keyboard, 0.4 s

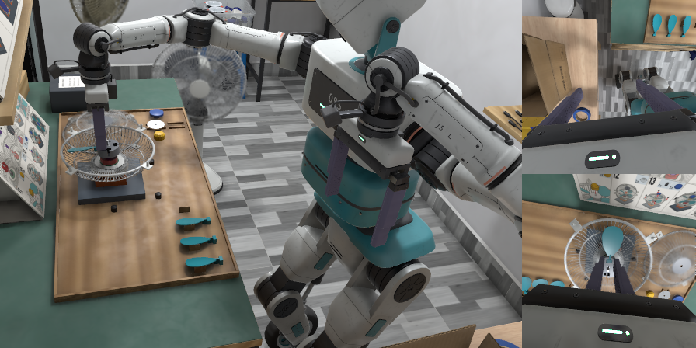R -316 726 1100, 0 100 0, -27 0 96, 22. L 218 558 696, 0 100 0, -45 0 89, 128. Base. Camera 865, 6 58 81, 99 -10 0

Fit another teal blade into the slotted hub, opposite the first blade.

R> d12 r45 s5
